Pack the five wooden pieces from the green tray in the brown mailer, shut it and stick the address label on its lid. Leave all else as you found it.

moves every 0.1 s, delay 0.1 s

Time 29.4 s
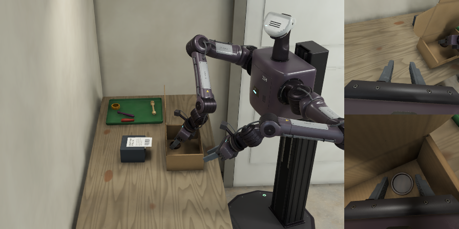C531 R501809699446582517530500595063e532698737 L533761607430564531540500592036e658721583

hold
hold
R499500502
hold
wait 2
R502483501
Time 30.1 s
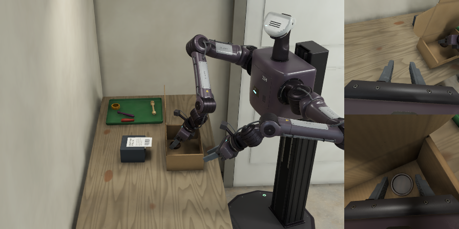C531 R500809700446582517531500595063e532698737 L533761607430564531540500592036e658721583

R503465501
R504454503
R505451508500500501518e511469519
R505461524
R506475541500499501500
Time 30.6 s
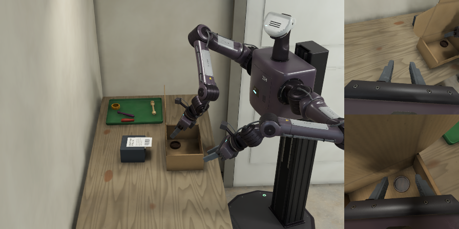C531 R502788702445582517530501595063e536683749 L533761607430564531540500592036e658721583

R507487552501499502500
R507493556501499502500e505490544
R507495555500499502500e507493547
R506496555500499502500e510497550
R502497555501499502500
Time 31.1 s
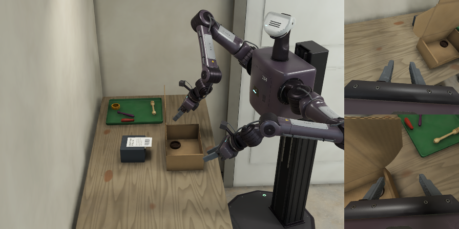C531 R506783727442580516528501596081e539678770 L533760607430564531540500592036e658721583

R496497554501499503500
R489499548501499503500e516522564
R483501542501499502500e516541567
R475503538501499502500e520555567
R466506537501498503500e525560557
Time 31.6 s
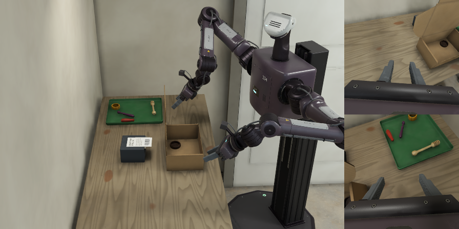C531 R502782754438577516525501597081e549688805 L533761607430564531540500592036e658721583

R459507533e524556542
R454508528501499502500e515542523
R451508524501499503500e508528511
R450508521500498503500e503518505
R450507520500498503500e495510499
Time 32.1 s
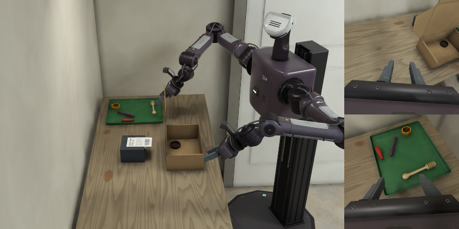C531 R477787773435574515523500597081e559716825 L533760607430564531540500592036e658721583

R449507520500498503500e490508495
R449507518500498503500e485506491
R450508518500498503500e482503488
R450508517500498503500
R450507516500498503500
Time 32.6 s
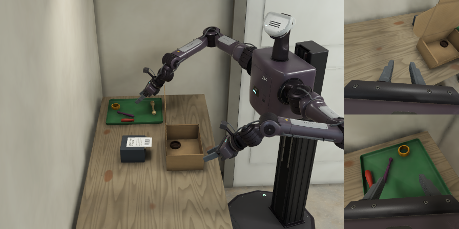C531 R449792786431571515521500598081e552718820 L533760607430564531540500592036e658721583

R456505513500498503500
R467504509
R480502503499499502500
R492499498
hold
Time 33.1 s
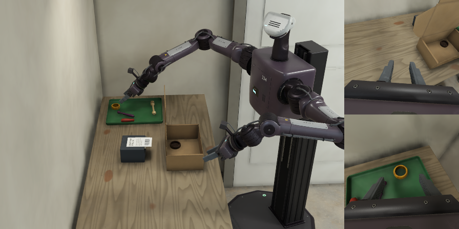C531 R431795793429569514519500598081e545719814 L533761607430564531540500592036e658721583

hold
hold
hold
hold
R501500499
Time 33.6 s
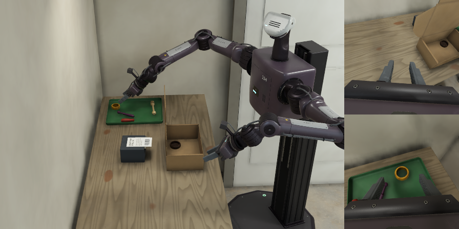C531 R431795792429569513519501598081e545719814 L533761607430564531540500592036e658721583

hold
R501499499
hold
hold
R492507502500504500492
R483516504500509500500
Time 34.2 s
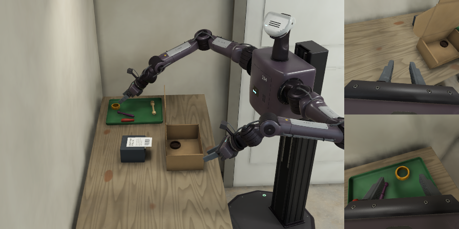C531 R430796792429569514520501598081e543719812 L533760607430564531540500592036e658721583

R479522504501510499500
R480523505501510499500
R485519504500507500492
R492515503500503501500
R497508502
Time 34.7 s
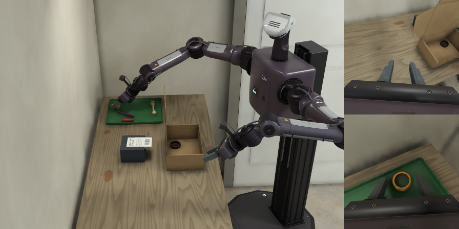C531 R420807794433569525535500594065e532726797 L533761607430564531540500592036e658721583

hold
hold
R502498500500500500460
R501499500500500500460
R501499500500500500460
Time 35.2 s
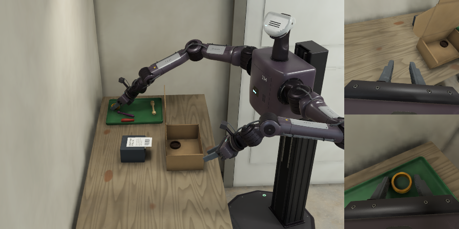C531 R419809795432569526535500594046e532727797 L533761607430564531540500592036e658721583

R501499500500500500490
R501499501500500500490
R501499500500500500490
R502499500
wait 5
R501499501
hold
R501499501
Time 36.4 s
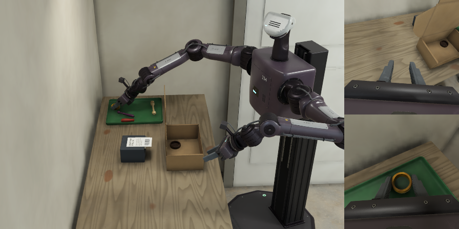C531 R419809795432569526535500594046e532727797 L533761607430564531540500592036e658721583

hold
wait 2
R506485499
R513471496
R522466491500499499500e512479518
R531469486500498497500e514480519
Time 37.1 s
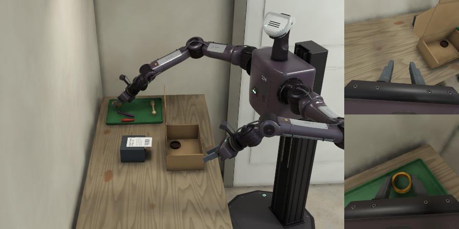C531 R423801794432569525535500594046e536721803 L533761607430564531540500592036e658721583

R539476482499498496500e517486521
R544483478499497496500e516491520
R546487477500497495500
R547488477499497494500
R547488476499497495500
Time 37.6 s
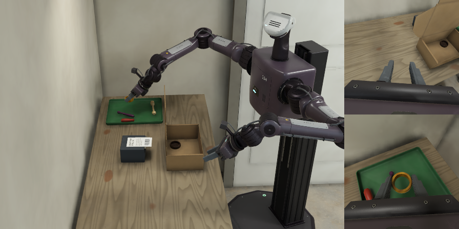C531 R442791783436573522530498595046e544716813 L533760607430564531540500592036e658721583

R547488476499497495500
R547488477500497495500
R547488477500497494500
R547488477499497494500
R548489477499497495500e501491499
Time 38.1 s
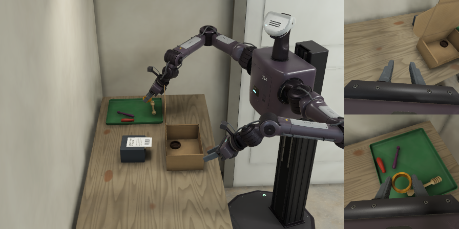C531 R468784769441579516524497597046e550715818 L533760607430564531540500592036e658721583

R547488477499497495500
R547488476499497494500e496484493
R547489476499497494500e495475488
R548488476500497494500e496466486
R548488477500497494500e498463483
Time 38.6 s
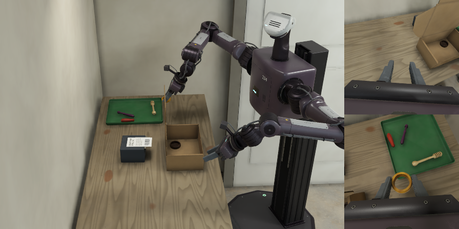C531 R495777754448585511517498599046e550703815 L533761607430564531540500592036e658721583

R548488477499497494500e500463480
R547489475499497494500e501460477
R545490473499496494500e504457471
R541494468499496494500e496467466
R535499461499496493500
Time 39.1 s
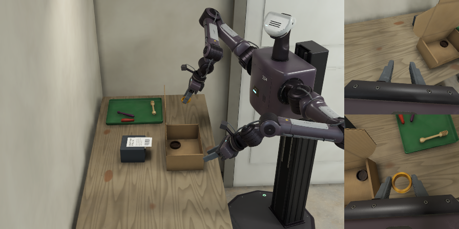C531 R520771740456589506510498600046e550683802 L533761607430564531540500592036e658721583

R523506454499496492500e487478451
R511511451499495492500e487483448
R499515451499495493500e483496452
R490518452498496494500e481506455
R485520455498497495500e481513459
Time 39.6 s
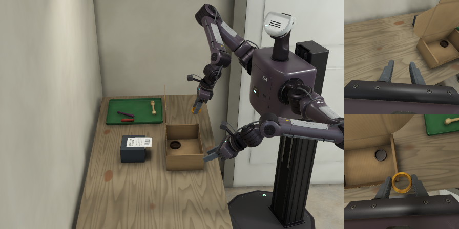C531 R526776714467594503501498600046e541677776 L533761607430564531540500592036e658721583

R483520459498497495500e481518464
R486516467499497496500e485516472
R491511477499498498500
R496506488499499499500
hold
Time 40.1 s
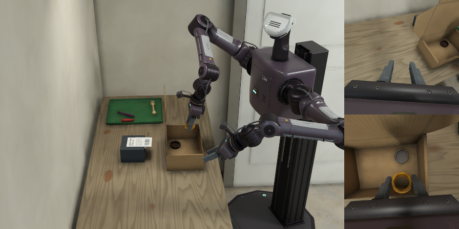C531 R519784697474596500497499600046e535683763 L533761607430564531540500592036e658721583

hold
R501499501
R500501501500500500505
R497512500
R494525500
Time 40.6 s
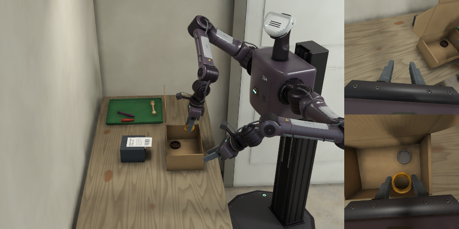C531 R518785696474597499496500600046e534685762 L533761607430564531540500592036e658721583

R492534501499500500500
R492537501
R494533501e492518489
R496527501e495514489
R499521500e495514492
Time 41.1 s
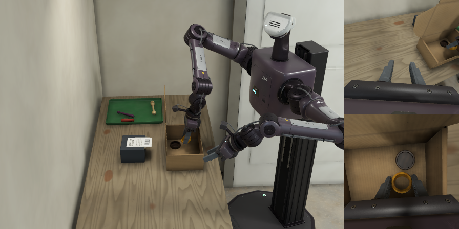C531 R514802696474597499496500600046e529693758 L533761607430564531540500592036e658721583

R500516501500501500511e494516497
R501508502e496511499
hold
R500499501
hold
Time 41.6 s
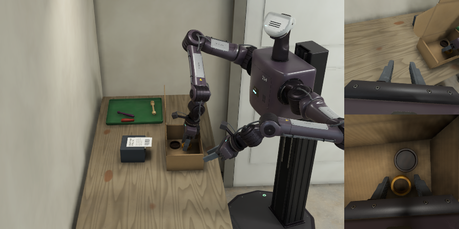C531 R514810696474597499497500600057e527699756 L533761607430564531540500592036e658721583

hold
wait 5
R501485502
R502468502
R504456502
R504452505500500500485
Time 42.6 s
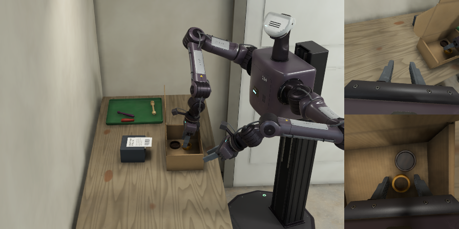C531 R514801696474597499497500600057e530693760 L533761607430564531540500592036e658721583

R502459520500502501500e512477525
R500472536500504502500
R498485548501505503500
R497493553501506503500
R498496554501506503500
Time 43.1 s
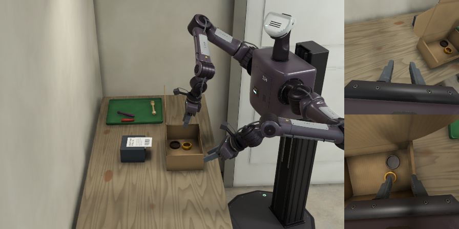C531 R514784713471596501503500600042e536686781 L533761607430564531540500592036e658721583

R498497554501506503500e516504546
R495497554501506503500e519508546
R491498554501507503500e520514546
R485500551501507504500e520519542
R477502548501507504500e518521535
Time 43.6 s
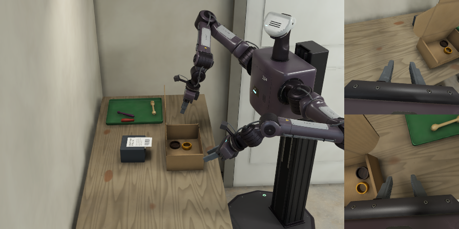C531 R511783742466594506516499599042e548693807 L533760607430564531540500592036e658721583

R467504541501508504500e512518523
R460506533501508504500e503518512
R454508524501507504500e494515501
R451509517501507504500e486511491
R449509512501507504500e481510485
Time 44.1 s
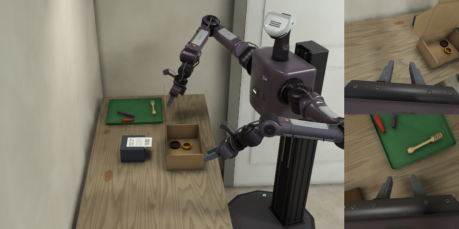C531 R490787761461591513529499596042e549702814 L533761607430564531540500592036e658721583

R449510508501506504500e479511482
R448510507501505504500e478513480
R448510506501506504500e479511478
R450510505500506504500e478510474
R452509504500505504500e480514475
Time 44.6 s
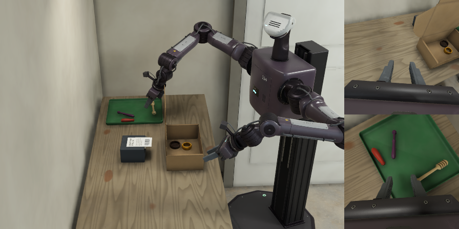C531 R462793767458588520541499591042e538708803 L533760607430564531540500592036e658721583

R461507503500504504500
R473505501500503503500
R487501499
hold
R500499499
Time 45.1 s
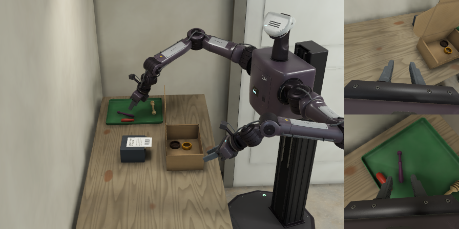C531 R446796769455586523546500589042e533711797 L533761607430564531540500592036e658721583

hold
hold
hold
hold
R502499500
hold
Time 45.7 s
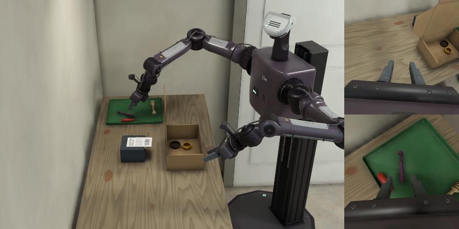C531 R446796769455586523546500589042e533711796 L533761607430564531540500592036e658721583

hold
hold
R493508504501501503500
R484516508503501506500
R480522510504501506500
R480522510503500506491
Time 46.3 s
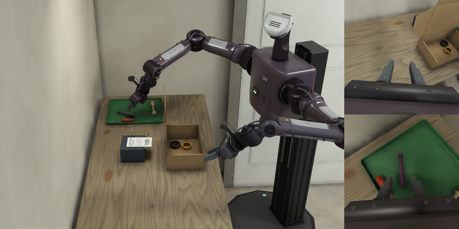C531 R442801771451583526547500588042e531715793 L533761607430564531540500592036e658721583

R486520508502500504500
R492516505e496517494
R497508503500500501500 Le496501500
Re500505499
hold
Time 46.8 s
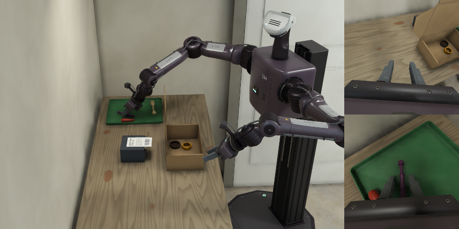C531 R436810774447580529547500588033e529721792 L533761607430564531540500592036e658721583

R500498499500500501467
R501500500
hold
hold
hold
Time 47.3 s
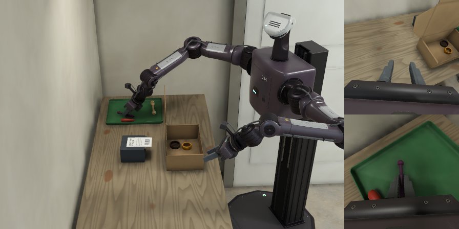C531 R436809774447580529547500588010e529721792 L533761607430564531540500592036e658721583

hold
R506485499
R513471496500499500500
R523464494500497499500
R534466492500494498500
R542473491500491498500
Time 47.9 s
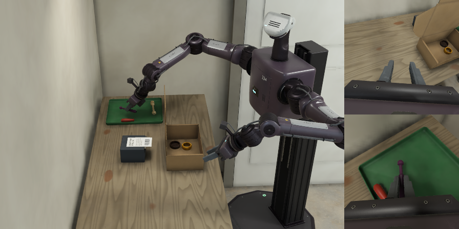C531 R443797772446580527544500590010e535714801 L533761607430564531540500592036e658721583

R548480491500490498500e522490529
R551483491500489498500
R552484491500489497500
R551484491500489497500
R552484491500488497500
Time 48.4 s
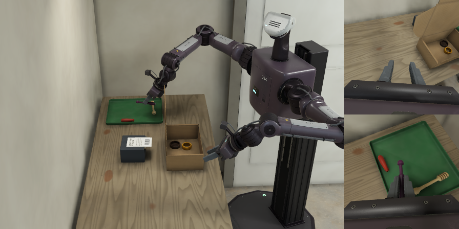C531 R470786766445582516525498597010e549713817 L533760607430564531540500592036e658721583

R552484490501488497500
R552484488501488497500
R550485483500488497500
R547488477500487497500
R542491467500486497500e494487494
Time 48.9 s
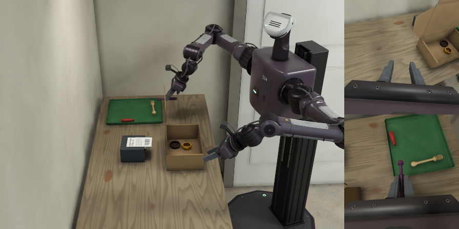C531 R497778758446584503502497600010e558715824 L533760607430564531540500592036e658721583

R536494459500485496500e484474482
R527497452501485496500e475465470
R519501448501486497500e471464462
R511504446500487497500e471470456
R506505445499488498500e473478454
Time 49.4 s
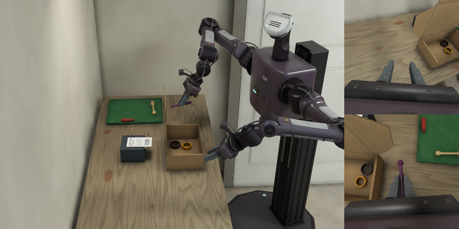C531 R511776732451587491475496597010e545698807 L533761607430564531540500592036e658721583

R504506445499488498500e475486453
R503506445500488498500e477491453
R503505446500488498500e481495454
R503506446499488498500
R503506446499488498500
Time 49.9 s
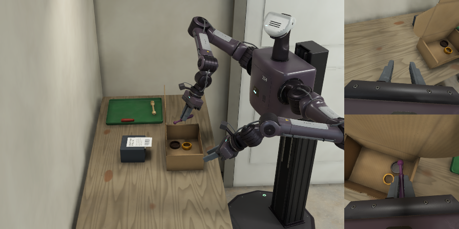C531 R512780702458589481454497589010e532693781 L533761607430564531540500592036e658721583

R503506447500489498500
R503505448500489498500
R502505451499489498500
R502503461499491498500
R502502473499494499500
